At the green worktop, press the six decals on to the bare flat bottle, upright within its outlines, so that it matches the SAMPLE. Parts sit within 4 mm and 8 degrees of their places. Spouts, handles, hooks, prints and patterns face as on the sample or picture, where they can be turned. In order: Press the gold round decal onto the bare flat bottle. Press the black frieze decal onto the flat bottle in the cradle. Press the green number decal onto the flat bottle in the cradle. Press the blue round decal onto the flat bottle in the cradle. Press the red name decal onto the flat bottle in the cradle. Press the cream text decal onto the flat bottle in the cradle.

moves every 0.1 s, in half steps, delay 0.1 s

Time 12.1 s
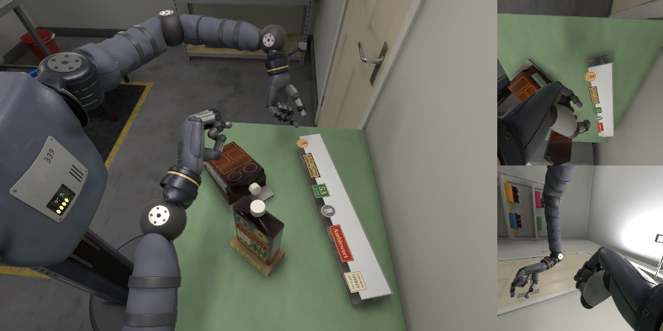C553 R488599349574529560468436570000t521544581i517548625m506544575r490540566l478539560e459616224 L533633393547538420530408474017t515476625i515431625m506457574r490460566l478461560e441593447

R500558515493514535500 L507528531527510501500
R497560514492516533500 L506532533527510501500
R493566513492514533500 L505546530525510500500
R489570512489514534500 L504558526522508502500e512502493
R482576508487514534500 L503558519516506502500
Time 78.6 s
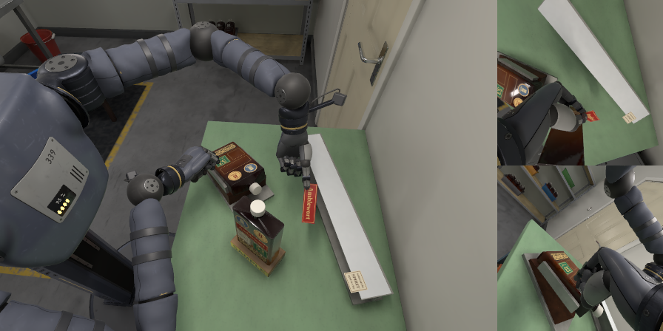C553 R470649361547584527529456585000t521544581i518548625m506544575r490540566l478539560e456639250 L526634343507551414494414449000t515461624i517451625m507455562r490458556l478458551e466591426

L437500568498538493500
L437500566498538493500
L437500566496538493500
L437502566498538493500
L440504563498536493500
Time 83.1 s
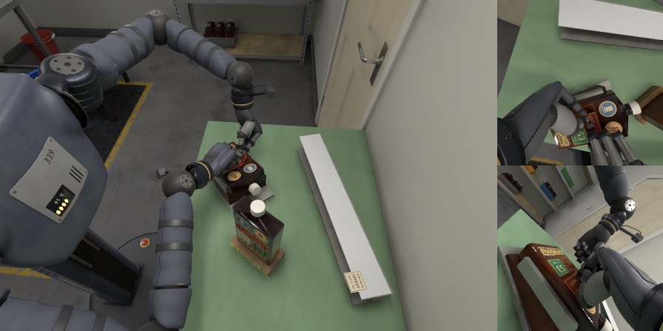C553 R485654369548583529528455585000t521544581i517551625m506544575r490540566l478539560e458637255 L493653378466559427444425466001t516471623i518455623m507455562r490458556l479458551e430595452

Lt501499501i500499500
Ri502490496 Lt500497501i500499500
Ri502489496
Lt500498500
Ri502489496 Lt500497500
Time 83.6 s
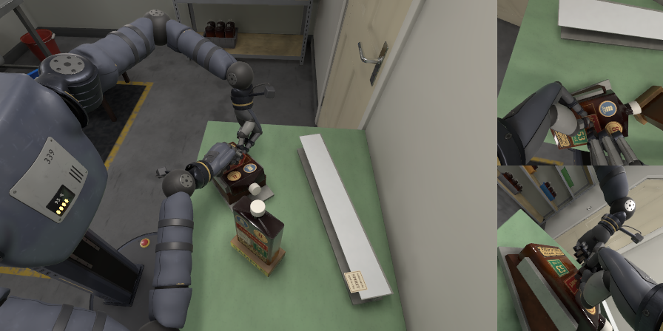C553 R485654369548583529528454585000t521544581i517551626m506544575r490540566l478539560e458637255 L493653378466559427444425466000t516470624i518457623m507455562r490458556l479458551e430595452

Ri502488496
Ri502488495 Lt500496500
Ri502486495
L504502499t500498499
L506502500t500499499
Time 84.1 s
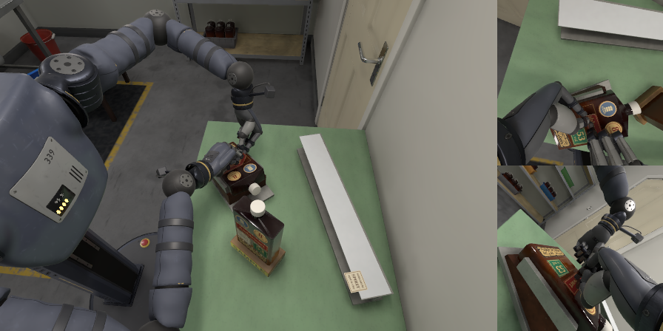C553 R486654369548583529528454585000t521544581i517550625m506544575r490540566l478539560e458637255 L493653378466559427444425466000t516469625i518457623m507455562r490458556l479458551e430595452

Ri503486494
Ri503485494
Li500502499
Lt500499500
Ri501484493
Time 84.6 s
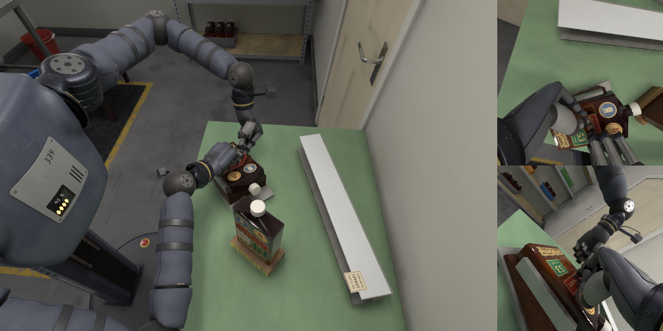C553 R486654369548583529528454585000t521544581i519550625m506544575r490540566l478539560e458637255 L493654378466559427444425466000t516470624i518458622m507455562r490458556l479458551e430595452

L506500501
L508500502
L507500504t501497500e502490500
Ri503484493 L507500504e502490500
L509500506e502498499
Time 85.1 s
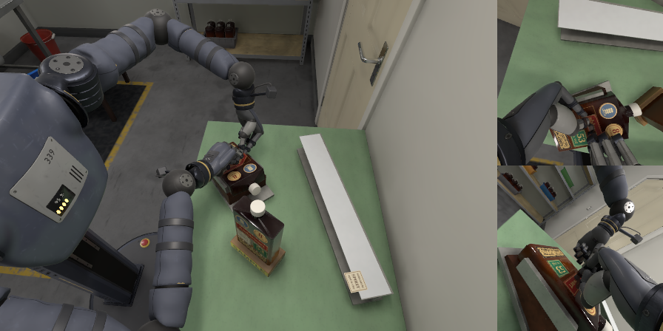C553 R485654369548583529527454585000t521544581i517549625m506544575r490540566l478539560e458637255 L494654379466559427444425466000t516471625i518458622m507455562r490458556l479458551e431594452

L510500509
Ri503483493 L512500511
L513498512
L517498515
Ri503484493 L517494515
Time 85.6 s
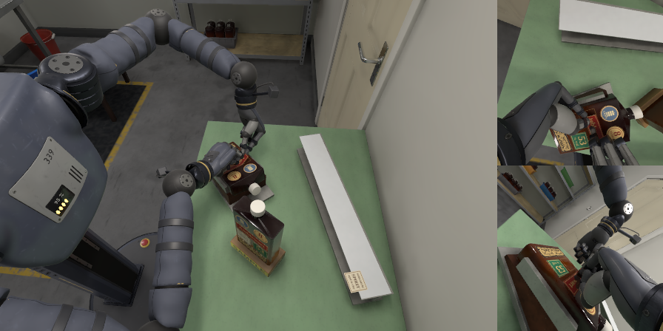C553 R486654369548583529528454585000t521544581i517549625m506544575r490540566l478539560e458637255 L496654380465559427444425466000t516471625i518458622m507455562r490458556l479458551e432594452

L512490509t501498499i501504499
Ri503484493 L497492497
L483496485t500499499
L484506483
L493520486
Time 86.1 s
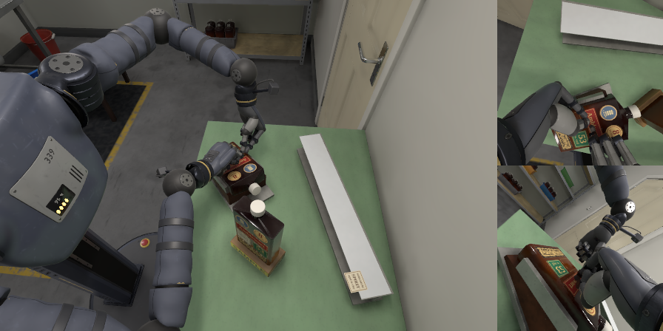C553 R486654369548583529528454585000t521544581i517548625m506544575r490540566l478539560e458637255 L494653379466559427444425466000t516472625i519460622m507455562r490458556l479458551e431594452

L501526490
L504524493
L505518495
Ri504483492
L501506496502500500500i499497502
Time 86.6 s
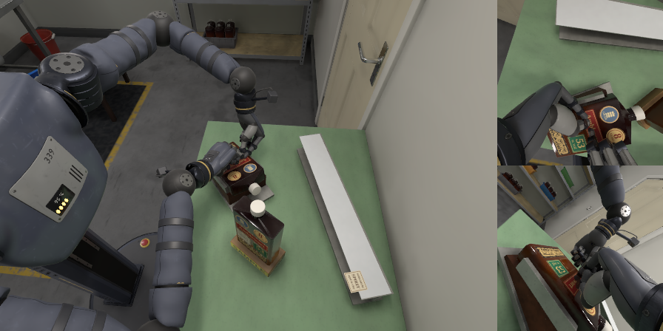C553 R486654370548583529527454585000t521544581i517548625m506544575r490540566l478539560e458637255 L495657378466559427443425466000t516473625i519464620m507455562r490458556l479458551e432595451

hold
hold
R504516493 L500500500t499496500i495472506m500501511r500502510l500503508
R503512495 L500494502t499502500i495458505l501503508
R503508497 L501488504i495457503
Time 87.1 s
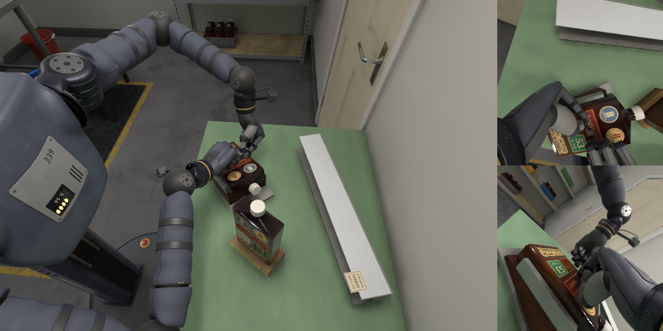C553 R486654370548583529528455585000t521544581i517548625m506544575r490540566l478539560e458636255 L494656378466559427443425466000t515472625i519458619m507457571r490460563l479461557e432595452

R502502499 L504488507i496458502m500500504r500500502l500501502
R502500499i504484492 L512490511r500500501l500500501
R502498500i503489495 L519488515i497473503
R500494500i502492496 L528466518i499495503
R498490500i501495498 L533446517500496502500i500510503
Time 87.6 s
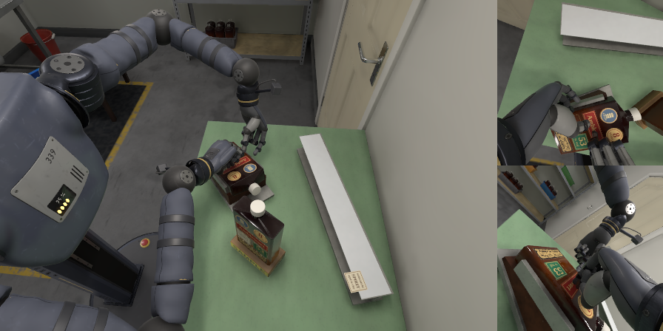C553 R486652370547584527529456585000t521543581i519538621m506544575r490540566l478539560e459636256 L500648382466559427444425465024t515476625i514416624m507457574r490460566l479461559e432594452

R497496497i501497499 L536452489501488504500i501514503
R498508493i499506502 L541470455500478506500i501511501
R495516488i498506502 L548484428500472506500
R488514484i497504502 L550492412500468508500e568500460
R480512480i498505502 L548494403502464509500
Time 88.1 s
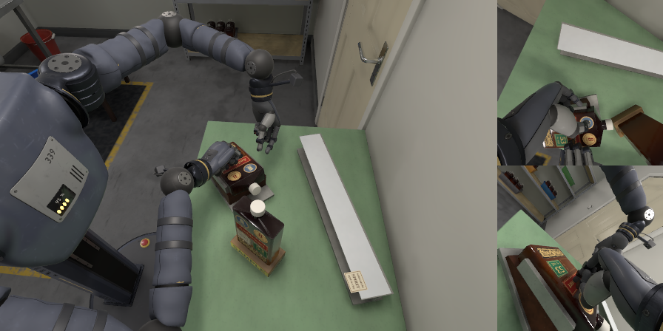C553 R483654367547584528528456585000t521544581i517548625m506544575r490540566l478539560e458637254 L512642366481558421459422453018t515476625i515429625m507457574r490460566l479461559e446594445

R476510479i499502501 L550494403502464509500
R472508480 L550494403500464508500
R472506482i500496499 L550492401500462508500
R478498488i500496499 L548492401502462509500
R485488496i500495499 L548494401502464509500
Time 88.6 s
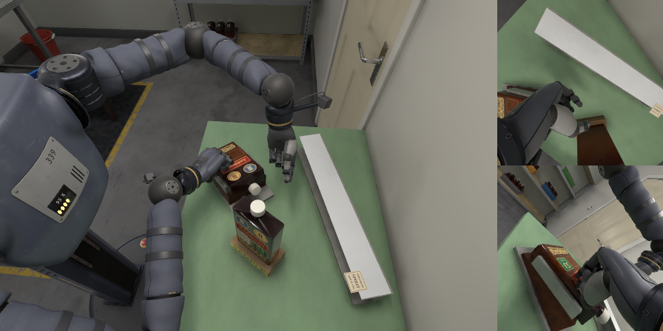C553 R477653364547584527529456585000t521544581i517552626m506544575r490540566l478539560e456639251 L527640339503558419484420442018t515476625i515430625m507457574r490460566l479461559e466594426

R483480502i501494498 L550494401500464508500
R481476510 L550494403499462510500e555484400
R487488534i500498499e509494537 L549500405499464510500e547488397
R500502558e508496558 L548508409500466508500
R505508559e503500559 L546528419499468506500
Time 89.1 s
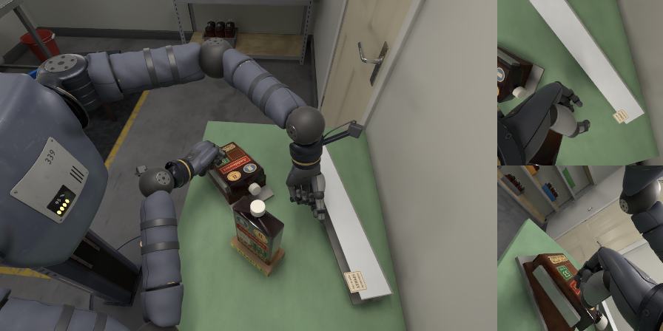C553 R475650370547584527529456585000t521544581i517547624m506544575r490540566l478539560e457638259 L540640315522559423508420441018t515476625i515430625m507457574r490460566l479461559e480592398

R505506547i500499500 L543544429499470506500
R502504525 L539550436499474506500
Ri500499500 L535548443497478503500
Ri500501500 L525538459498484501500
L517526475498488501500
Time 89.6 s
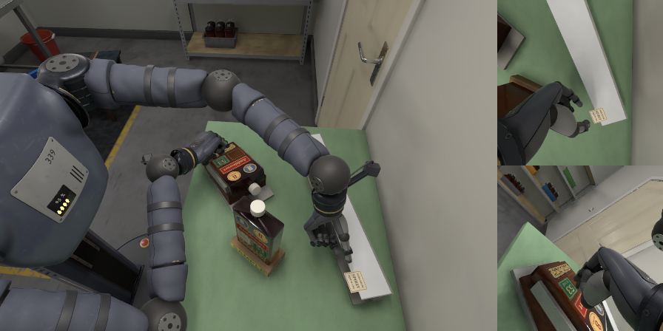C553 R475651377547584527529456585000t521544580i517546624m506544575r490540566l478539560e457639265 L551652299537559428526420446018t515476625i515430625m507457574r490460566l479461559e483597375

L508512492
L502504499
Ri500502501
L500500500
hold
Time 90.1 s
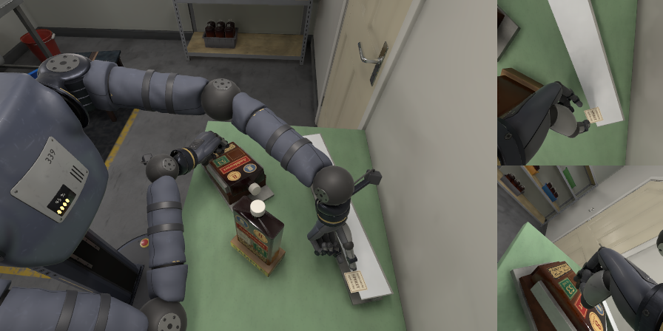C553 R475651377547584527529456585000t521544580i518547624m506544575r490540566l478539560e457639265 L552653298538559429527419447018t515476625i515430625m507457574r490460566l479461559e483598372

hold
hold
hold
hold
L496500499
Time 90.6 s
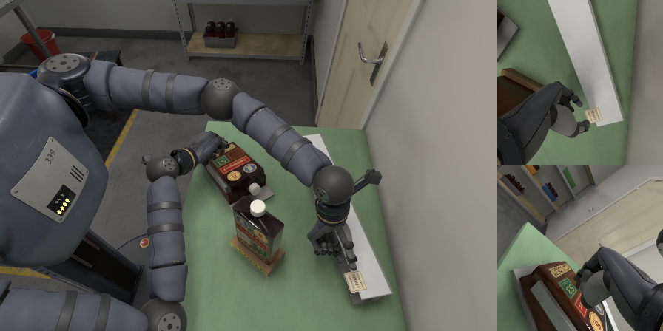C553 R475651377547584527529456585000t521544581i518548625m506544575r490540566l478539560e457639265 L552653298538559429527419447018t515476625i515430625m507457574r490460566l479461559e483598372

hold
hold
hold
L501508496t500494500i500505500
L504518493
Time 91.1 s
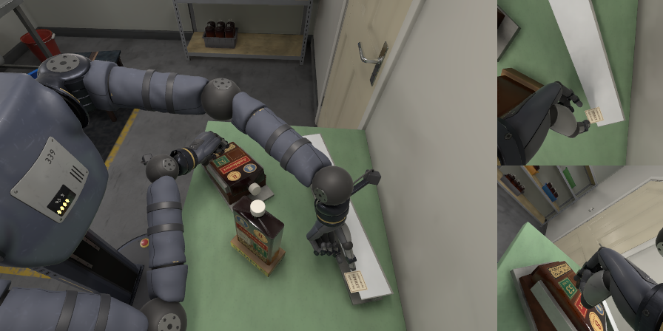C553 R475651377547584527529456585000t521544581i518548625m506544575r490540566l478539560e457639265 L552654297538559429527419447014t515474625i515432625m507457574r490460566l479461559e483598372

L505526487t500494500
L506526485t500495500i500505500
L504520483t500495500i500505500
L502512484t500495500i500505500
L501504490t500494500i500505500
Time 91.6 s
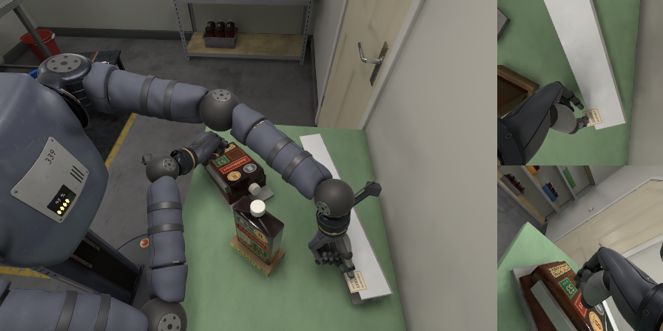C553 R475651377547584527529456585000t521544581i518548625m506544575r490540566l478539560e457639265 L553659294538559429527419447004t515466625i515438625m507457574r490460566l479461559e482601365

Lt500494500i501505500
Lt500494499i501505500
Lt500494499i501505500
Li500505500
Lt500499499i500502499
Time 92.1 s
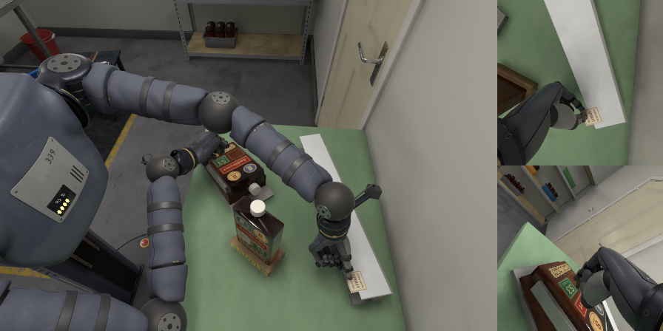C553 R475651377547584527529456585000t521544581i518548625m506544575r490540566l478539560e457639265 L553660294538559429527419447000t515459624i516444626m507457574r490460566l479461559e482601365

Lt501495498i501507497m500500499r500500499l500500499
Lt501489496i502510495m500500497r500500497l500500497
L500500500t501487495i502512495
Li502511496m500500497r500500497
Lm500500497r500500497l501499498
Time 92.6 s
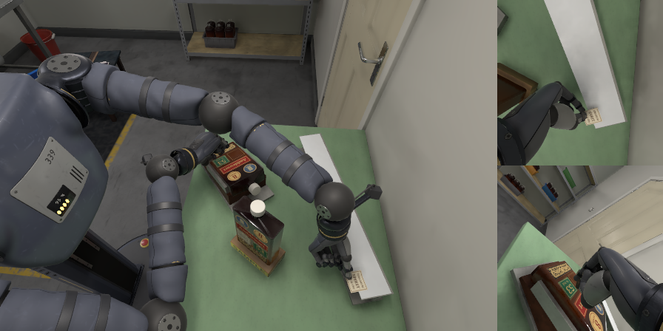C553 R475651377547584527529456585000t521544581i518548625m506544575r490540566l478539560e457639265 L553659293538559429527419447000t515457623i516446625m507456571r490460563l479461557e482601365

L500498500m500500497l501499498
L500494498m500500497r500500497l501499498
L500490498m500500497r500500497l500500498
L500488498m500500497l500500498
L500484498m500500497r500499497l500500498
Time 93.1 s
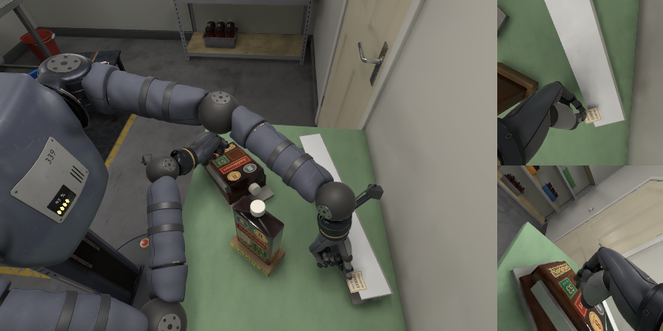C553 R476652377547584527529456585000t521544581i518548625m506544575r490540566l478539560e457639265 L553658292538559429527419447000t515457623i517446625m507456566r490460559l479460553e482600364

L500478498
L500470498504500499500t501490496i502513495m500500497l500499498
L498458500506500500500
L495434505512500501500t500496499i503520492m500499498r499499499
L490418514515502500500t500497499i503515494l500499500
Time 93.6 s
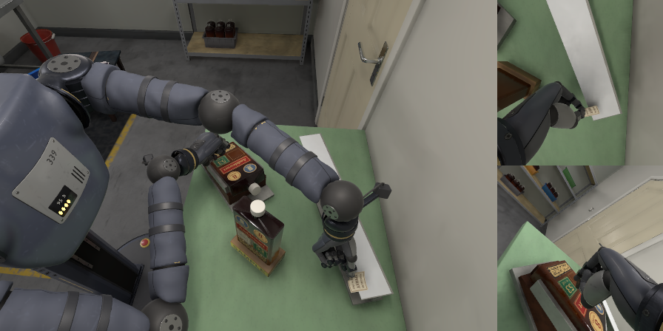C553 R475651377547584527529456585000t521544581i518548625m506544575r490540566l478539560e457639265 L553647293537564433527423442000t516451621i516445626m507456563r490458557l479459551e482594362

L477440531513512499500t501496499i503514494r499499499
L465466555507520498500t501500501i502509497r500499499
L455486579503526497500t501501501i501507498
L443496593499530496500t502499500i500508497
L436500595498532493500t503496498i501509496
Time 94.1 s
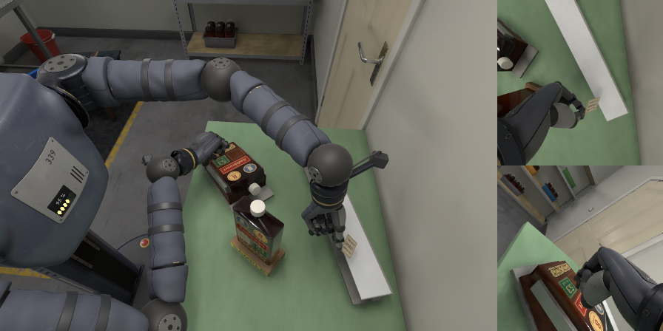C553 R475652377547584527529456585000t521544581i518548625m506544575r490540566l478539560e457639265 L541640311526566429511425435000t513453622i517446625m507455563r490457556l478458551e483589386

L437502593498532493500t503494498i501511496
L439502592497532495500t504493497i502512495
L439502592497532495500
L439502594498532493500t504492497i502513495
L439502594498532493500
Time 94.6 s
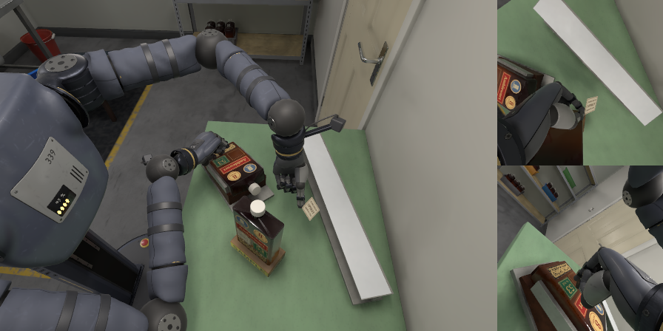C553 R475652377547584527529456585000t521544581i518548625m506544575r490540566l478539560e457639264 L525640333510563423489424436000t512453622i517446625m507455563r490457556l478458551e471591419

L439500592497534495500
L442500590497534495500
L441500592500532494500
L441502592500530494500
L441506586497530495500
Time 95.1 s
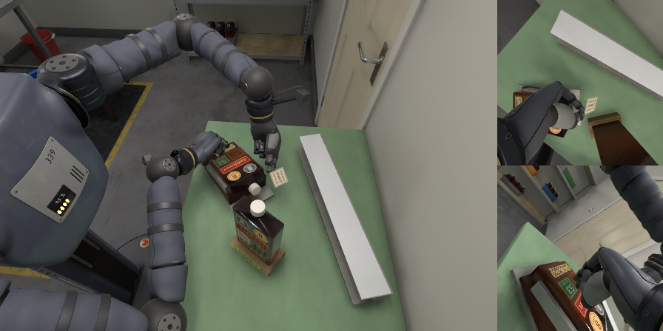C553 R475652377547584527529456585000t521544581i518548625m506544575r490540566l478539560e457639265 L506640361489562422464424446000t512453622i517446625m507455563r490457556l478458551e449592442

L444510583497530495500t504494499i501511496
L448518575497528495500t505493498i502512495
L450524568497526495500t504494498i501511496
L452530560497524497500t505493497i502512495
L456534557497522497500t505492497i502513495
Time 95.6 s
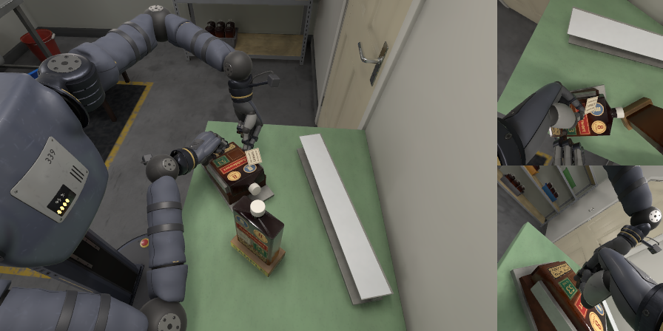C553 R475652377547584527529456585000t521544581i518548625m506544575r490540566l478539560e457639265 L493646379474560424450425457000t511454622i516446625m507455563r490457556l478458551e428592453

L462536550497520497500t504496499i501509497
L468536543499516498500t504499500i501505498
L485534527500510498500t504498500i501507498m500500501r500500501
L501528513500506500500t504499500i501506498
L505516503m500500502l500501501
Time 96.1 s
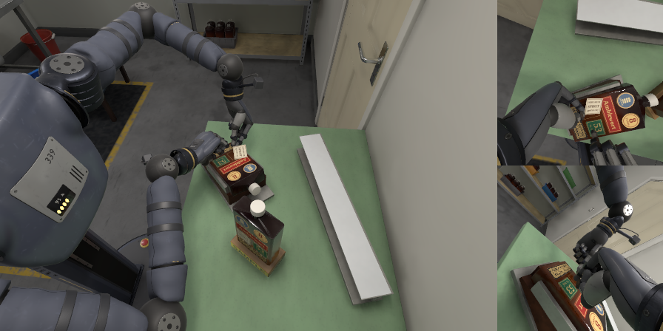C553 R475651377547584527529456585000t521544581i518548625m506544575r490540566l478539560e457639265 L486655388465559427443425466000t512455623i517446626m507455563r490458557l478458551e420591456

L502506499500500500500t503498500r500500501
hold
Ll501500501
Lt504497499m500500501r500500501
hold
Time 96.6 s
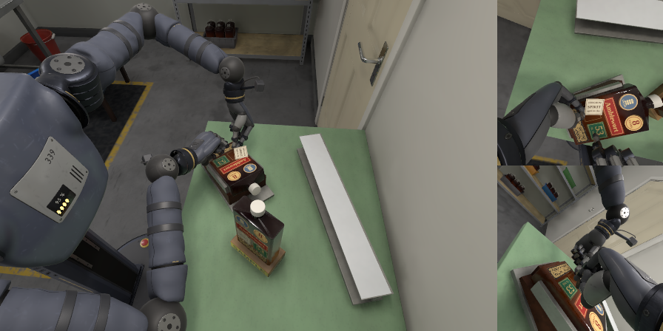C553 R475651377547584527529456585000t521544581i518548625m506544575r490540566l478539560e457639265 L486655388465559427443425466000t512455623i517446626m507455565r490458558l479459553e420592456

hold
L500498500
L500496500
L500496500
L500494498500502500500
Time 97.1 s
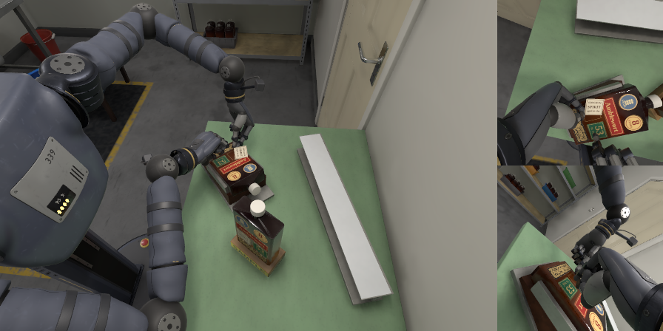C553 R475651377547584527529456585000t521544581i518548625m506544575r490540566l478539560e457639265 L486655388465559427443425466000t512455623i517446626m507455566r490458558l479459553e420592456

L500494498500504498500
L500494498500506498500
L502496499502512499500
L504496499503516497500
L507498498503520495500
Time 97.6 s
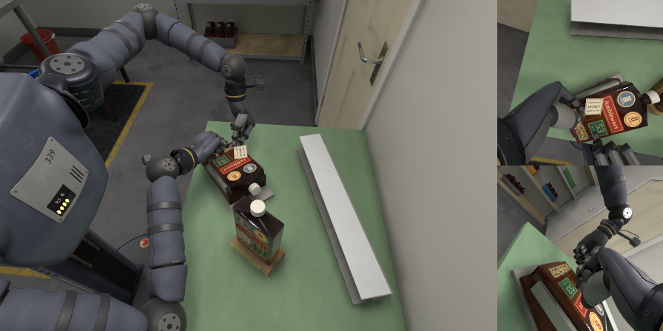C553 R475652377547584527529456585000t521544581i518548625m506544575r490540566l478539560e457639265 L487654388459561432438427471000t512455623i517446626m507455566r490458558l479459553e422592455

L506498500503524495500
L506498500503524495500
L507498498503524495500
L504500499503522495500e518498494
L504500499503518497500
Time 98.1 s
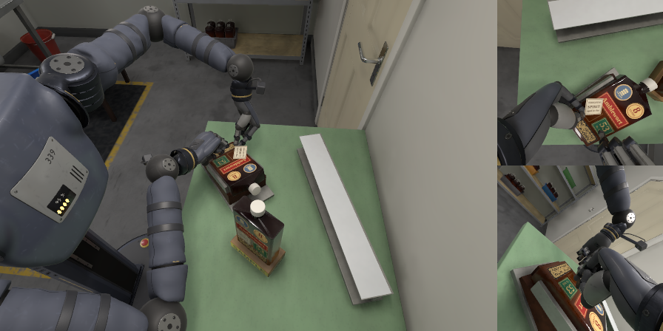C553 R475651377547584527529456585000t521544581i518548625m506544575r490540566l478539560e457639265 L488654389449566444430431483000t512455623i517446626m507455566r490458558l479459553e427593454

L502498499500512498500
L500500500500506498500
L500500500
hold
hold
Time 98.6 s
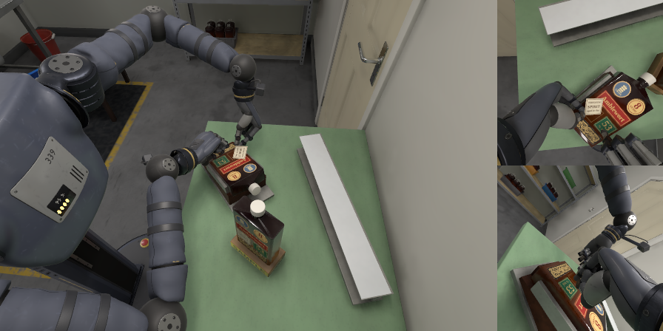C553 R475652377547584527529456585000t521544581i518548625m506544575r490540566l478539560e457639265 L489654389447566447428432486000t512455623i517446626m507455566r490458558l479459553e428593453

L500500500500504500500
L500500500500508498500
L500500498503512497500
L500498498503516497500
L501498496503522495500
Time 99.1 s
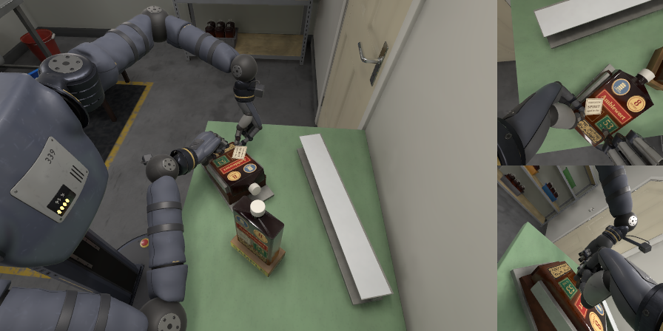C553 R475652377547584527529456585000t521544581i518548625m506544575r490540566l478539560e457639265 L488654389444568453426433491000t512455623i517446626m507455566r490458558l479459553e430593453

L501500496503524495500
L502500499503526495500
L502498499504530493500
L501498496504530493500
L501498496504528493500
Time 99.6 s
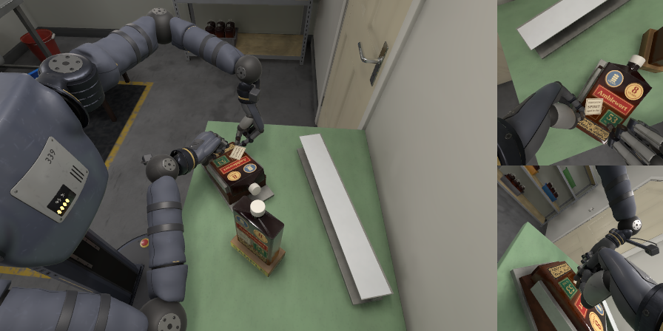C553 R475652377547584527529456585000t521544581i518548625m506544575r490540566l478539560e457639265 L489654389438573472422438511000t512455623i517446626m507455566r490458558l479459553e434594451

L501498496506528493500
L500498498505528495500
L499500498503526495500
L499500496503522495500e512494495
L499500498503520497500
